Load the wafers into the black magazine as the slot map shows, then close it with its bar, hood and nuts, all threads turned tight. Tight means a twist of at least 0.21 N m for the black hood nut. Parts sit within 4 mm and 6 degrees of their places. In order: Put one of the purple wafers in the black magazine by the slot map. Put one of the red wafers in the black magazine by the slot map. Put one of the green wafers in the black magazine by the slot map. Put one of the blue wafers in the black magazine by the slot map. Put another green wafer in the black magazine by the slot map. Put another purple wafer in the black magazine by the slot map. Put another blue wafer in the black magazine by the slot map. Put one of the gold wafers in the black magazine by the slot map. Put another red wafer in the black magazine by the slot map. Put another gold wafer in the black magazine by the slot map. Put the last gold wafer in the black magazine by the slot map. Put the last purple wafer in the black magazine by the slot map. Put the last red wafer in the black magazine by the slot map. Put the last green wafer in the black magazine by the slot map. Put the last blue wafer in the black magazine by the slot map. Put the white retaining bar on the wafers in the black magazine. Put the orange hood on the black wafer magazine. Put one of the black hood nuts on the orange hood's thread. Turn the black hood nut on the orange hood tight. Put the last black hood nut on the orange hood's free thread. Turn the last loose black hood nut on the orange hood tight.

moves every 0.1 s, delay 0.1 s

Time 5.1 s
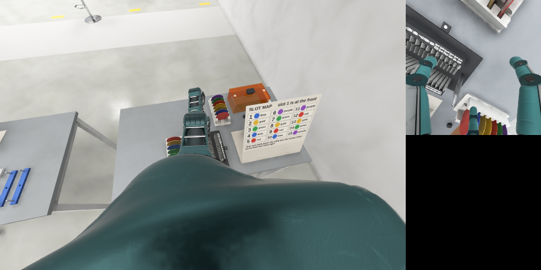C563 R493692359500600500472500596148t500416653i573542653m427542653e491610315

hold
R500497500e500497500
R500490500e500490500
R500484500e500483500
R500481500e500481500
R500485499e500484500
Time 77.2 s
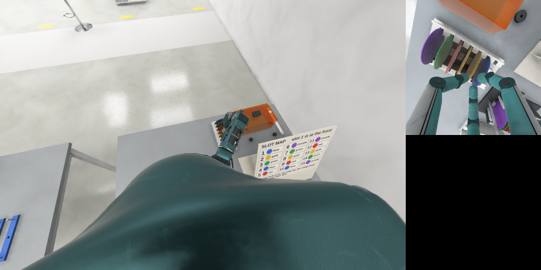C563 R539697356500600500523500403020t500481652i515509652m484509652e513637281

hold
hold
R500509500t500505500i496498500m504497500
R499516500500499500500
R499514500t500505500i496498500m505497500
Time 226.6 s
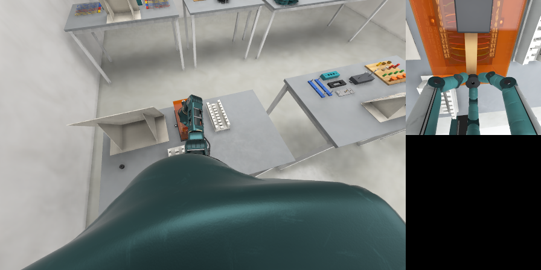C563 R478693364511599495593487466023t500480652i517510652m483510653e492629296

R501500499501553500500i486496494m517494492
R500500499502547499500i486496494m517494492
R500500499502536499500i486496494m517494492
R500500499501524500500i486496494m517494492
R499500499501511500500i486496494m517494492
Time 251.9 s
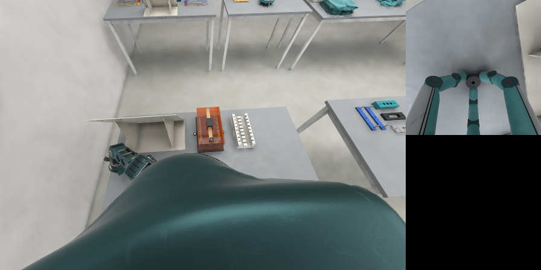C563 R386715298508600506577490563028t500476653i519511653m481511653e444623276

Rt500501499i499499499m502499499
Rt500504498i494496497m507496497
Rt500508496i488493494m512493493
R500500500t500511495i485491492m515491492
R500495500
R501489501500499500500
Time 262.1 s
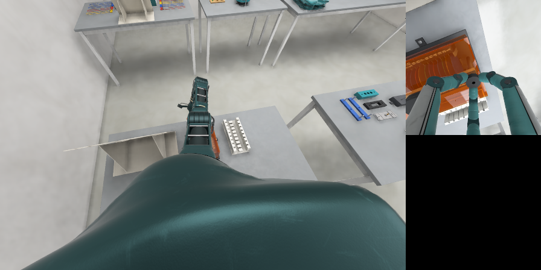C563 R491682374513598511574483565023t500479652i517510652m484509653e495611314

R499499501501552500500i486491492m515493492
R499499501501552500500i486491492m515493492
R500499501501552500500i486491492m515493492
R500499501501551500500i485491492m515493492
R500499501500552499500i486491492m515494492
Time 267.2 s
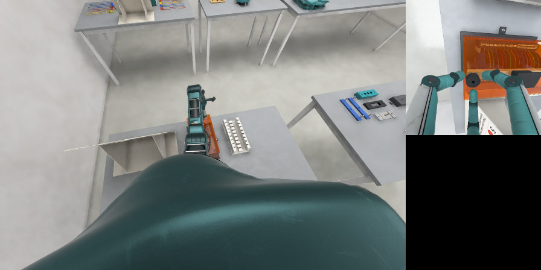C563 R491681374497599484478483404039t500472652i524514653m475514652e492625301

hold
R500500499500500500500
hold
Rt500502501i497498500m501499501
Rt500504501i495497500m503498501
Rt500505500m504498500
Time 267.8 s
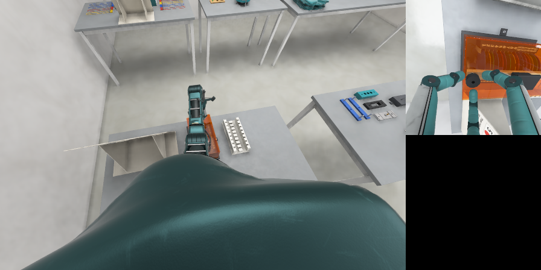C563 R491681375496599484479483404039t500472652i524514653m476514652e492625301

Rt500506500i495497500m505497500
Rt500506500i495497500m505497500
Rt500505500i495497500m505497500
R500500500500502500500t500500499i499500499m505497499
R500501500500511500500t500504498i495497498m503498498
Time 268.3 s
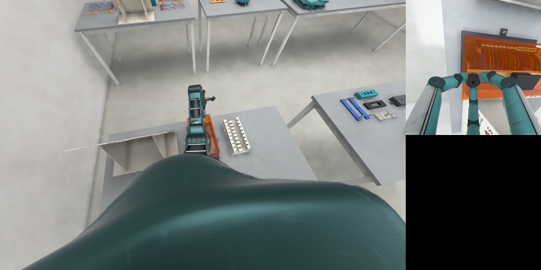C563 R491681375496599484479483404026t500479654i518511654m481511653e492625301

R501501499500522500500t500509496i490494495m508495496
R501500499500536500500t500511496i488493494m510494495
R501500499499546500500
R501500499499551500500
R501500499500552500500t500511496i488493494m512493494
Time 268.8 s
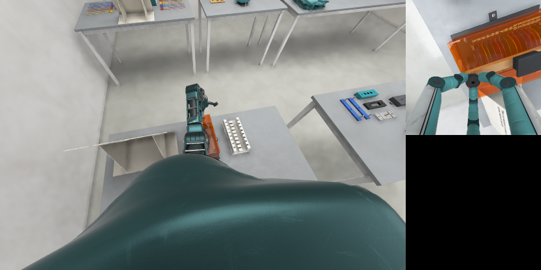C563 R491681374487598488429482432024t500480653i517510653m482510652e490623304

R500500499500552500500t500512495i486492493m513492493
R500500499499552500500t500513495m514492493
R500500499499552500500
R500500499500551500500
R500500499500552500500i486491493
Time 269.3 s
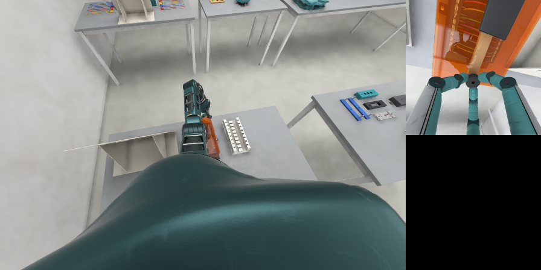C563 R491681374483598504404482520024t500480653i517510653m482510652e489616310

R499500499499552500500
R499500499499552500500
R499500499500552501500
R499500499500552501500
R499500500500551500500
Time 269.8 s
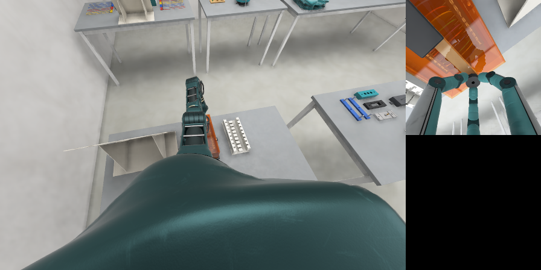C563 R491681374492598516453482587024t500480653i517510653m482510652e491609315

R499500500500552500500
R499500500500552501500
R499500500500552501500
R500500500500551500500
R500500500501552500500
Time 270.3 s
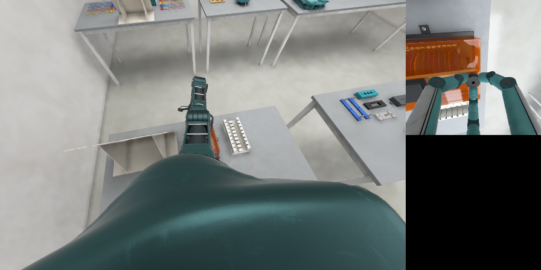C563 R491681374508598515545483588024t500480653i517510653m482510652e494608316

R500500501501552500500
R500500501501552500500
R500500501501552500500
R500500501501552500500
R500500501501552500500
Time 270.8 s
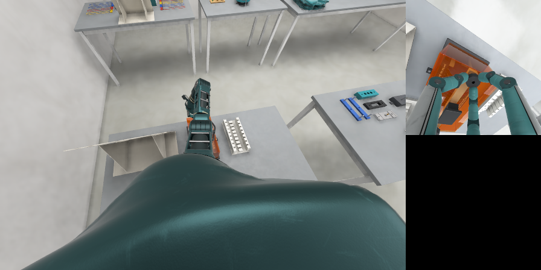C563 R491681374517598502597482514024t500480653i517510653m482510652e496617310

R501500501501552500500
R501500501501552499500
R501500500501553499500
R501500500501550499500
R501500500501541499500
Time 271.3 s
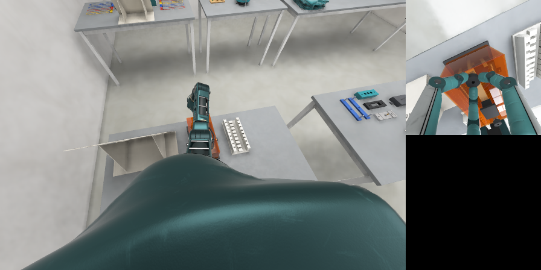C563 R491681374511598487567483427024t500480653i517510653m483510652e495623303

R501500500501530499500
R500500500500517499500
hold
Ri486490492m513492493
R500500500i486490492m513492493
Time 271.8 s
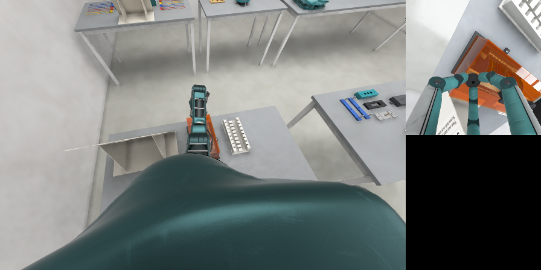C563 R491681375503599483526483405023t500480653i517510653m483510652e494625302

Rt500509496i489493494m510494495
R500500500500498499500t500503499i496497499m503498499
R500500500500496499500t500499500i501500500m499500500
R500498500501489499500t500499500i501501500m499501500
R500496500501479500500t500498500i501501500m498501500
R500496499501465500500t500498500i501501500m498501500
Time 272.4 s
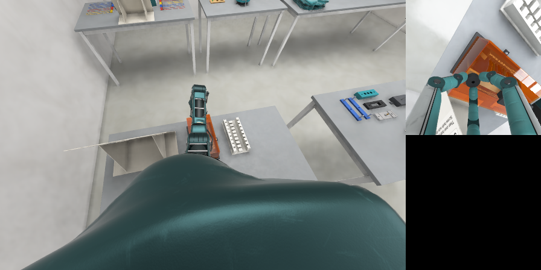C563 R491681374506599484537483409028t500478653i519511653m481511652e494625301

R500497499501454500500t500495499i504503499m495503500
R500499499500449500500t500493499i505503499m495503500
R500499500500448500500t500495499
R500499500500448500500t500498500
R500500500500449500500t500501500
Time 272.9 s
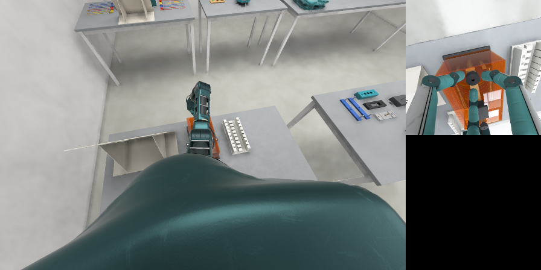C563 R491680374516599495594484470040t500471652i524514652m476514653e496620306

R500500499500448500500
R500500499500448500500
R500499499499448500500
R501499500499448500500
R501500500500448500500
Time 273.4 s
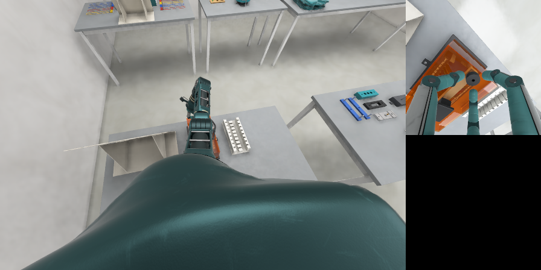C563 R491680374514599509584483552040t500472652i525514652m476514653e496613312

R500500500500448500500
R500499500500448500500
R500499500499448500500
R500500499499449499500
R500500500500449499500
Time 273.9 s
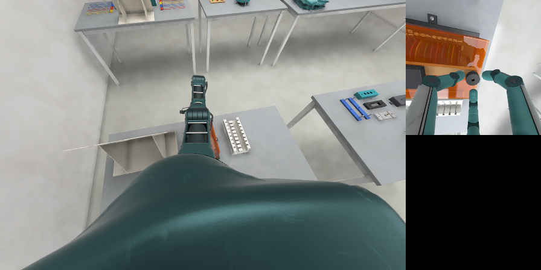C563 R491680374500599516504484599040t500472652i525514652m476514653e493605318

R501500500500448500500
R501500500500448500500
R500500500500448500500
R500500500500448499500
R500500501500448499500
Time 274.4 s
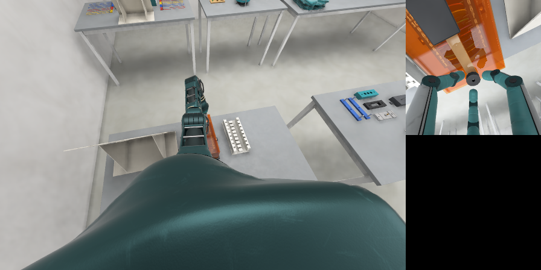C563 R491680374486599509416483552040t500472652i525514652m476514653e489613312

R499500501500448500500
R499500501500448500500
R500501500501448500500
R500500500501448500500
R500500500500449500500
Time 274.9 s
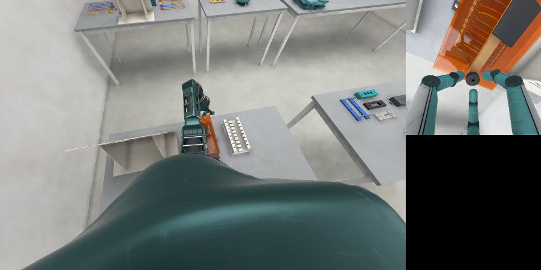C563 R491680374484599495406484469040t500472652i525514652m476514653e489620306

R499501501500449500500
R499503501500450500500
R500503500500459500500
R501503500500470501500
R500502500500484501500
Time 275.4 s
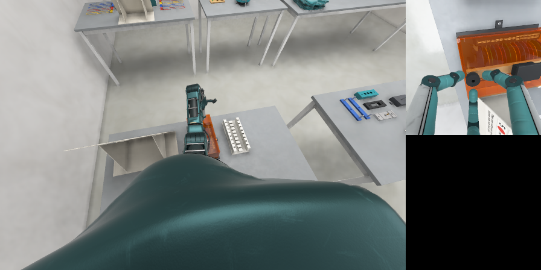C563 R491681375495599484466483408040t500472652i525514652m476514653e492625301

hold
hold
Rt500503500i498499500m503498500
Rt500505500i496498500m505497500
Rt500505500
